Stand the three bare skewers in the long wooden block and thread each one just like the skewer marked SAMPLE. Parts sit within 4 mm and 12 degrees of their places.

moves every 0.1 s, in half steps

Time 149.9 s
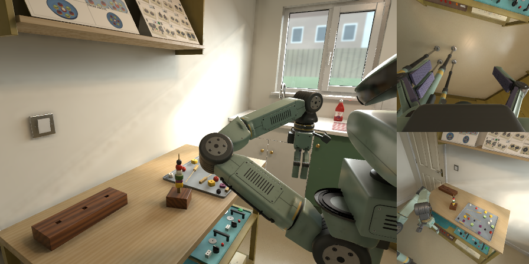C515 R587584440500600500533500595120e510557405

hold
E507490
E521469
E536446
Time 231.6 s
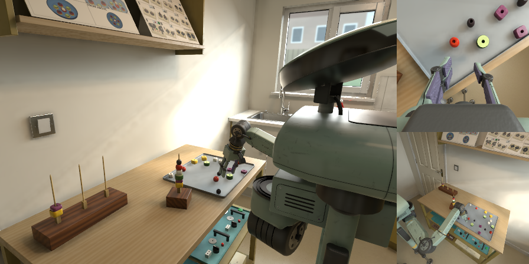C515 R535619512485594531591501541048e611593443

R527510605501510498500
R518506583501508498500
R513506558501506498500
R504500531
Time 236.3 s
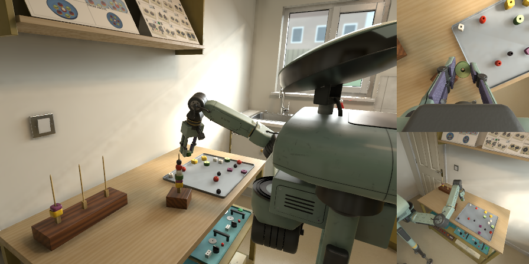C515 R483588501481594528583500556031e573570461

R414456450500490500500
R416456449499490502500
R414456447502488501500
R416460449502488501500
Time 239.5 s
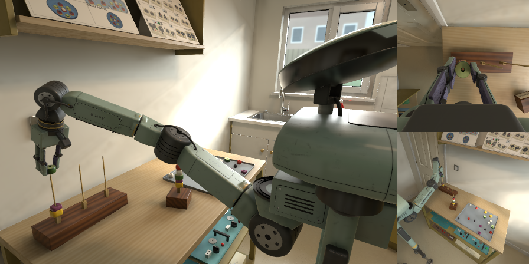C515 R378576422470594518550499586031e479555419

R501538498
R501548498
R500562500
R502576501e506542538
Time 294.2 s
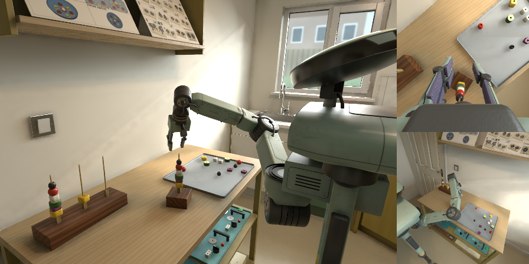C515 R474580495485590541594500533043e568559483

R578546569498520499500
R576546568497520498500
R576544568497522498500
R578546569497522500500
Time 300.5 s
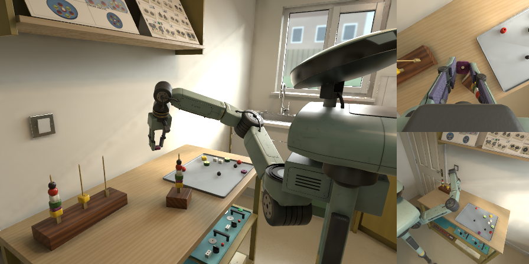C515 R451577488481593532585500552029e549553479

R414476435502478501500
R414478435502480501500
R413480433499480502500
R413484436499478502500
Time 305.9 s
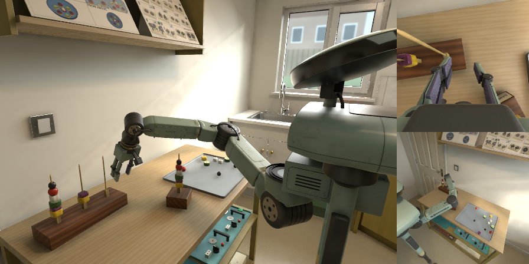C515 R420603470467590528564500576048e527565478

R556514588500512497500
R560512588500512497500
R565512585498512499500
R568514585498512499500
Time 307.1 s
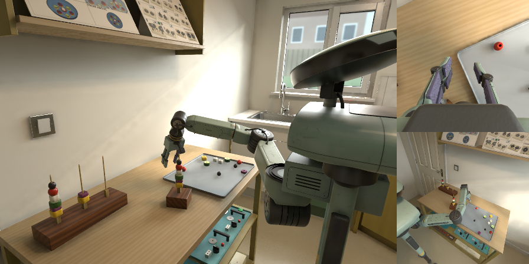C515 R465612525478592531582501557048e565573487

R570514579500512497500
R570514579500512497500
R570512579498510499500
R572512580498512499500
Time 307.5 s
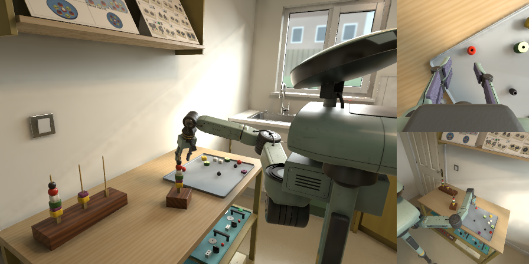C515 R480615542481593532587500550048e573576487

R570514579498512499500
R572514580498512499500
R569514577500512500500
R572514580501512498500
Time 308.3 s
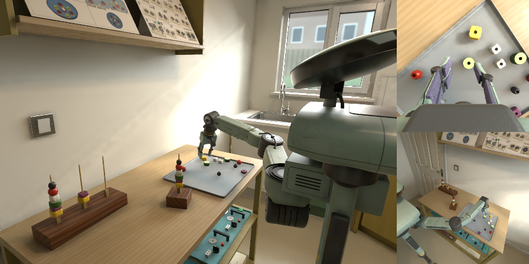C515 R509620574488594532594500535048e575579488

R515504520
hold
hold
hold
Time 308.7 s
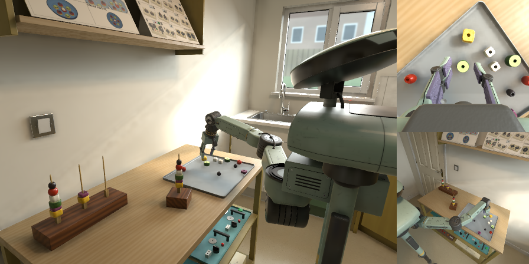C515 R511621577488594532594500534048e574580488

hold
R500514500
R500530500
R500544500
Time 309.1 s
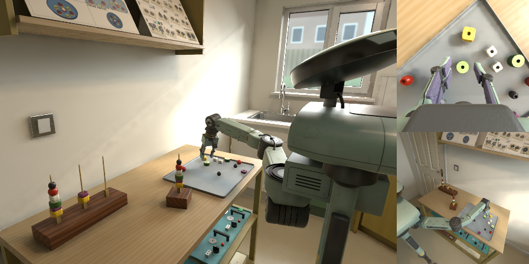C515 R511625577489594532594500534048e575581488

R498548499
R498542499
R500532500
R500516500
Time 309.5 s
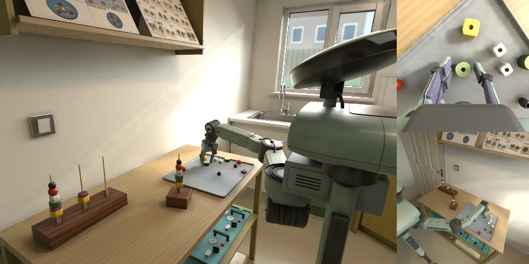C515 R511633577489594532594500534048e576585489

hold
hold
R500500500500500500481
hold
hold
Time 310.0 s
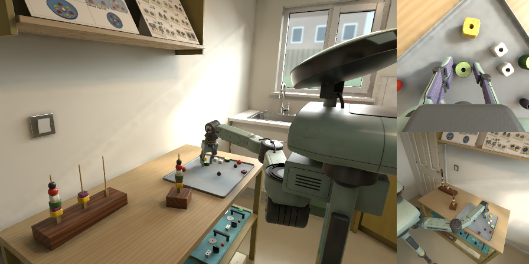C515 R511633577489594532594500534043e576585489

hold
hold
hold
hold
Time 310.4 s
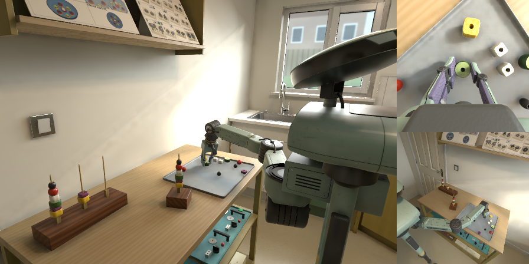C515 R511633577489594532594500534032e576585489

R502500501500500500496
hold
R500500500
hold
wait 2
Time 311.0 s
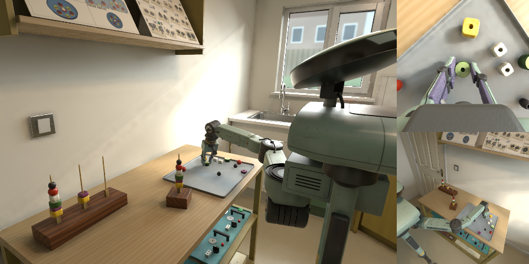C515 R511633577489594532594500534031e576585489

R500476500e498496499
R498450496500498500500
R488426483500494500500
R476418466500492500500
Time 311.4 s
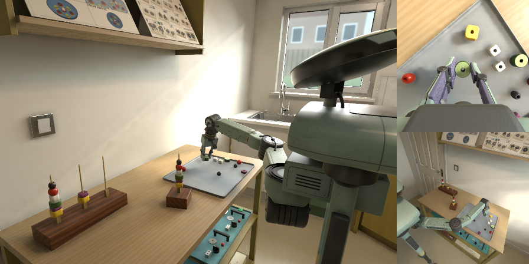C515 R509622574487594532593500536031e576582488

R459430442500490500500
R447452425500490500500
R442466418500490500500
R439468416499488502500
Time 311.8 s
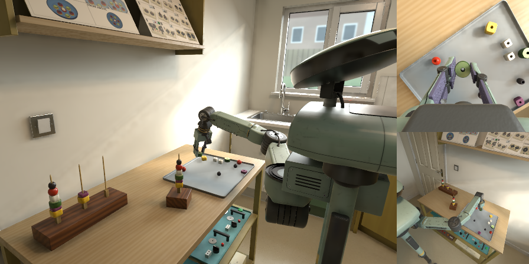C515 R498611559485594532590500543031e578575487

R437470415499488502500
R437468412500488500500
R440470414498488499500
R439470416497488500500
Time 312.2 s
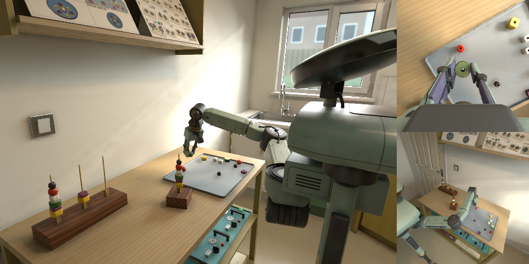C515 R485605540482594531586500551031e577571486

R436468413499488502500
R439470413500488500500
R437468415500488500500e463484499
R436468416500488500500
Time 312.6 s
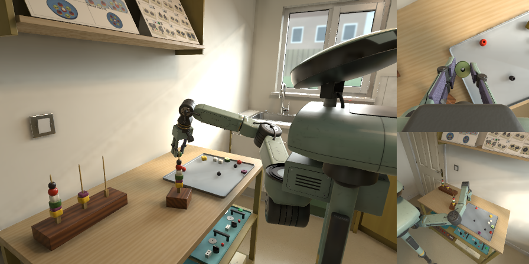C515 R471598522479593529581500558031e570566485

R438472418500490500500
R437470419499490502500
R431470417499488502500
R432472421500488500500
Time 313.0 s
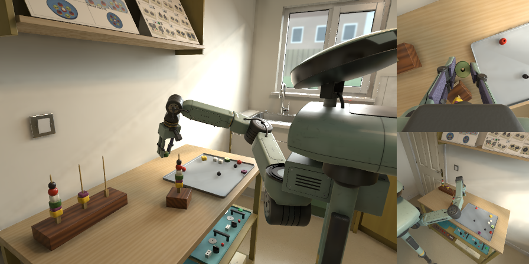C515 R457592504477593527576500565031e560561484

R431472423500488500500
R428470423500488500500
R427472424500488503500
R426474423500488503500
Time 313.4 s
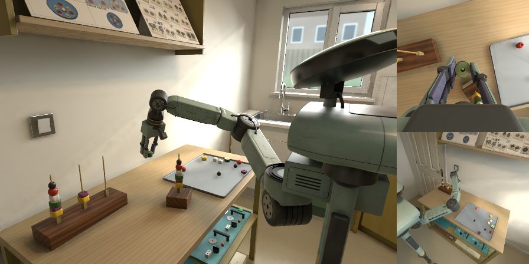C515 R442585487474593526570500571031e545557480

R426474426500488500500
R423474426500488500500
R420474427502488501500e415502466
R421474429500488503500e410514465
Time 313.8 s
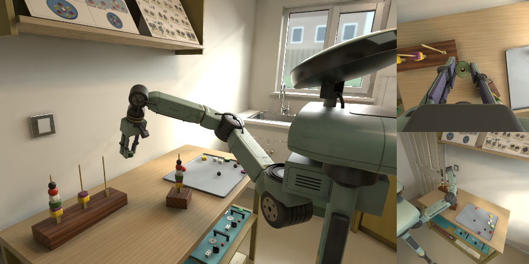C515 R425580472472593523564500577031e528555473

R419476431500488503500e414506455
R420478434502490501500
R418476433502490501500
R415476433500488503500
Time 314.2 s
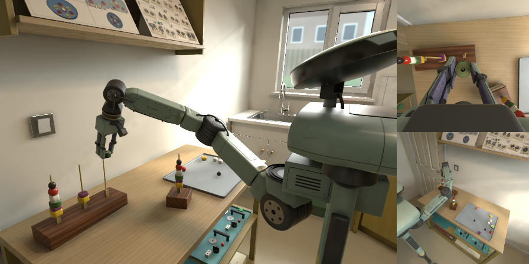C515 R408575457471593521557500582031e510554461

R417476434502488504500
R422478438503490502500
R437482450503492502500
R456488465500494503500
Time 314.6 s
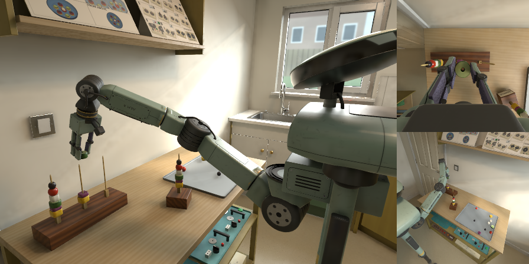C515 R393571445469593519552500586031e494553442

R477492487500496503500
hold
hold
hold
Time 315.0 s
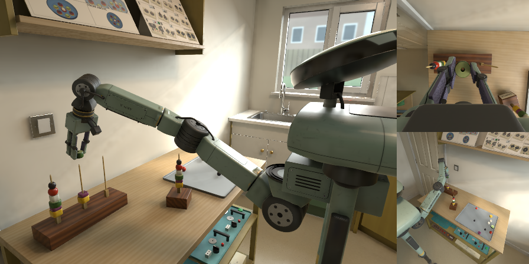C515 R391570444467593519550500586031e492553438

hold
R501518498
R501536498
R500540500
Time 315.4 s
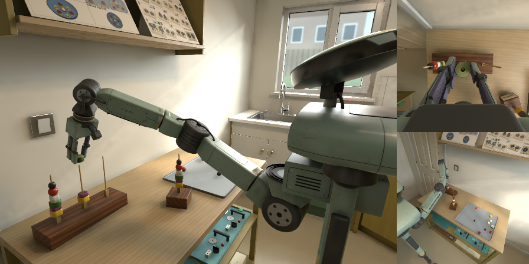C515 R391575444467593519551500586031e493555441

R500534500
R501540498
R500550500
R499564502
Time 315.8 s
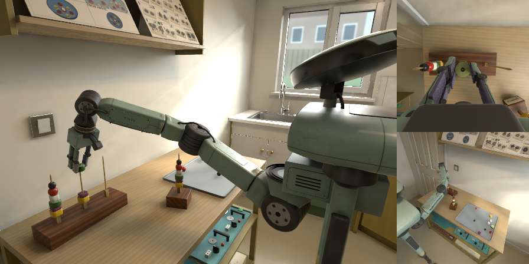C515 R391583444467593519551500586031e495558447

R500576500
R500578500
R500576500
R500562500
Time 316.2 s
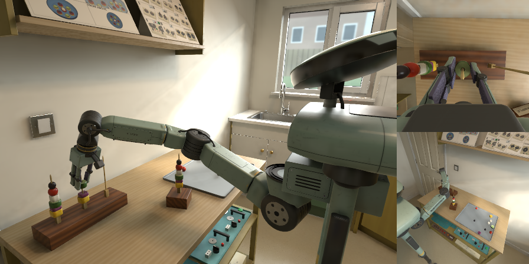C515 R391599444467593519551500586031e496566453

R500542500
R503522500
hold
R500500500
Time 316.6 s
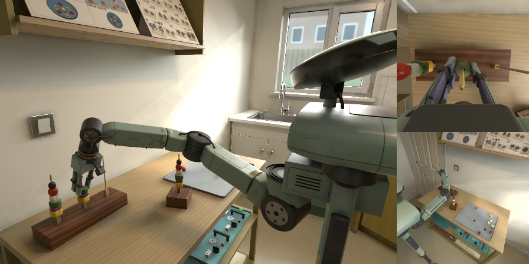C515 R391605444467593519550500586031e497568456

hold
hold
hold
R500500500500500500516
hold
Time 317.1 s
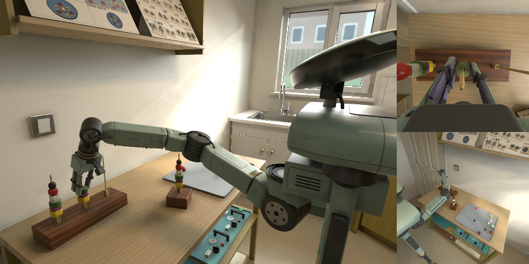C515 R391605444467593519550500586033e496568455

hold
hold
hold
hold
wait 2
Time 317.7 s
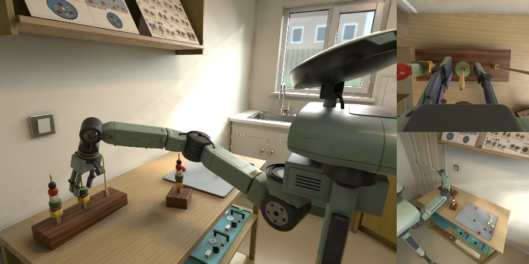C515 R391605444467593519550500586047e496568455

R520496488500502500500
R545490475500506500500
R572484467500510500500e540486537
R587484474500512500500e548488543
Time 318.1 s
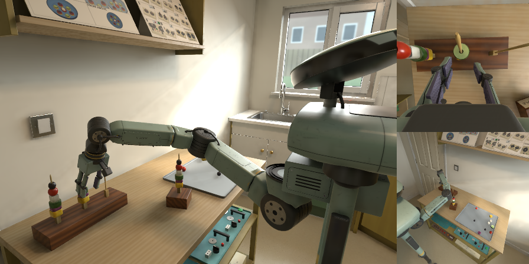C515 R402603438468592521555500584047e502566460

R584494516498518499500e555488546
R570502563500524497483e556496545
R562508592500526497500e559500544
R554512599498526499500
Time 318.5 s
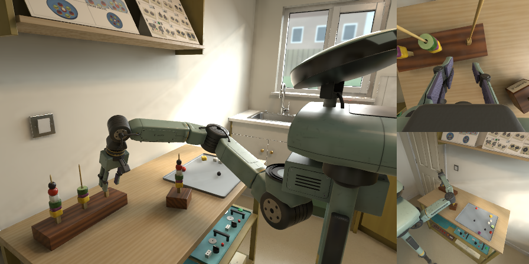C515 R417604452472592526568500573038e514565470

R552512602498526499500
R550510598498526499500
R550510601500526497500
R550510598500526497500
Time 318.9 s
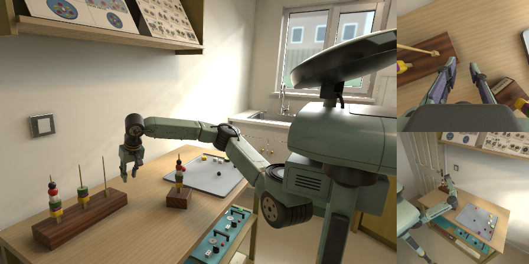C515 R428606473478593530581500559030e526566477

R552510595500526500500
R559512593500524500500
R566512593501526498500
R567510586501526498500
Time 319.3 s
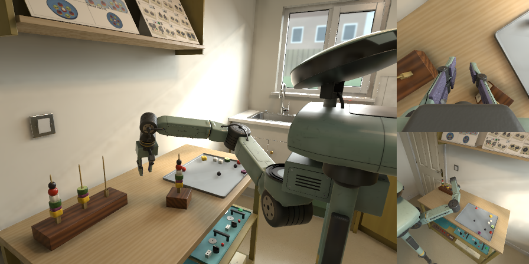C515 R441608493484593533591500542030e538567482

R573510586500526500500e559510519
R575510580500524500500e559510516
R579512581498526499500e558510513
R579512578498526499500
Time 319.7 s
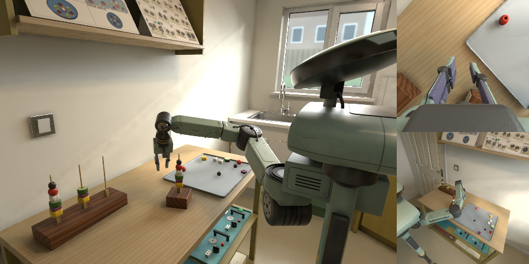C515 R455610509490593535596501527030e551569485

R577510576500524500500
R577510576501524498500
R577510576500526497500
R577510576498526499500
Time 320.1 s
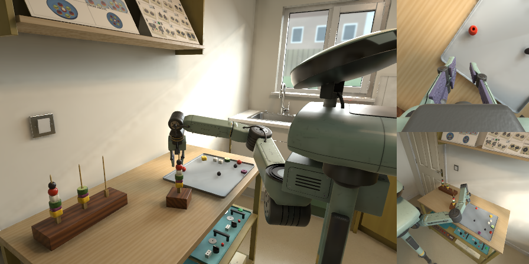C515 R474613527498593535600500506030e562570487

R580510579500526500500
R579510578500524500500
R579512578500524500500
R579512578500524500500
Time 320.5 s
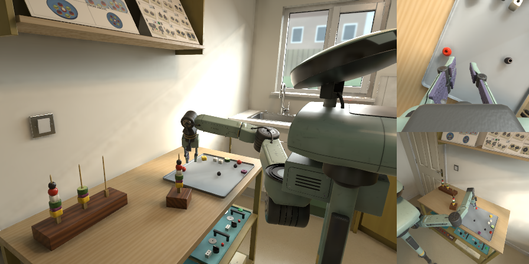C515 R489615542503594535600500490030e570571487

R579510578500526500500e522516502
R579510578500526500500
R577512576500524500500
R579512578501526498500
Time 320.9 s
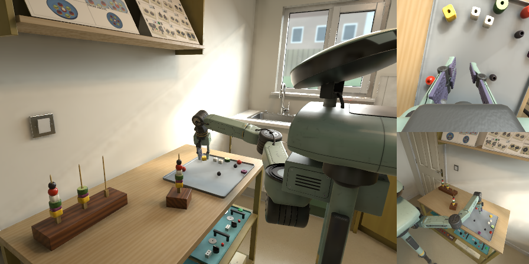C515 R508618561510594533595500470030e573574487

R579510578501526498500
R579510578500524500500
R576510575500524500500
R573508573503524500500
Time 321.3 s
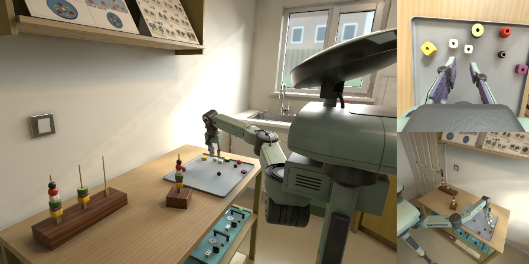C515 R525620577516594529588500452030e570576488

R555506556503518500500
R540504539501512498500
R516502518
hold
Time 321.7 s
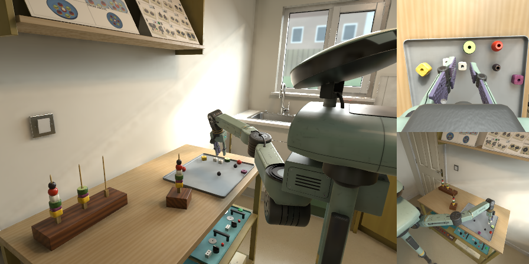C515 R533621584519594528584500446030e564577488

R497500500502500501500
R499500502
hold
hold
hold
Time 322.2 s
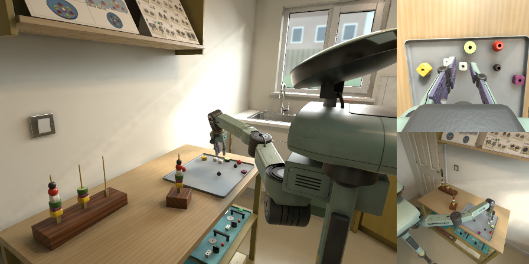C515 R533621584518594529584500446030e564577488

hold
R498504499505502497500
R498510499511504493500
R500516497513506490500
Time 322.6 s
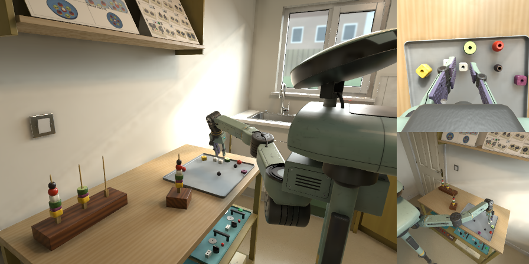C515 R532622584522592533583500444030e566577488

R498524496516508490500
R497534498516506490500
R498540499511504493500
R498540499504502495500
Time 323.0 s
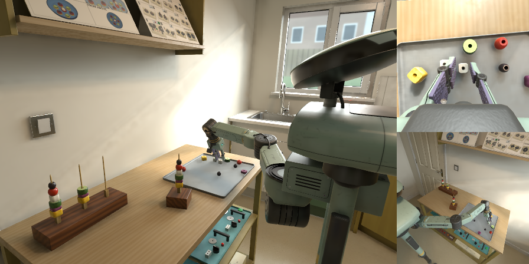C515 R532630584529587540580500441030e570580488

R500530500
R500518500500500500500
hold
hold
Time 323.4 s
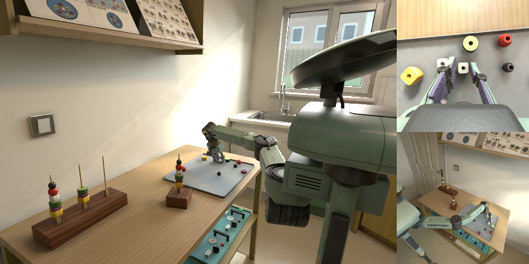C515 R532633584530587540580500440030e570581489

hold
R500500500500500500491
hold
hold
hold
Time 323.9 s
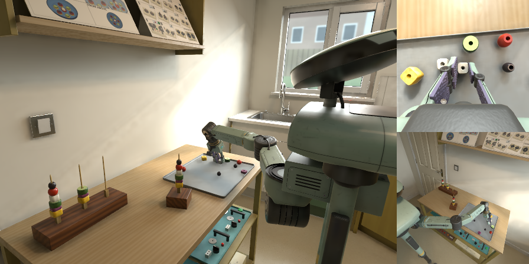C515 R532633584530587540580500440024e570581489

hold
hold
R500474500500498500497
R497448498500494500500
R485424483500488500500
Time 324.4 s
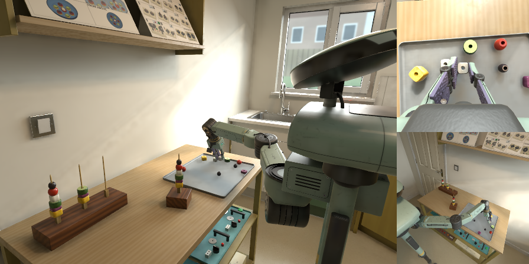C515 R531626583529587541582500443023e571579488

R469418468500482500500
R447434448500478500500e520466491
R432458431500476500500e518476494
R423470424500474500500e516480492
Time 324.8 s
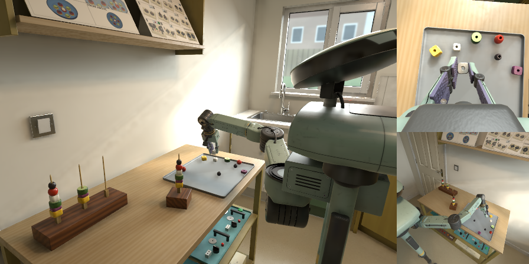C515 R519613571521586546591500458023e575571486

R424472422498476499500
R426472423497476500500
R420472421497474500500
R421472422499474502500
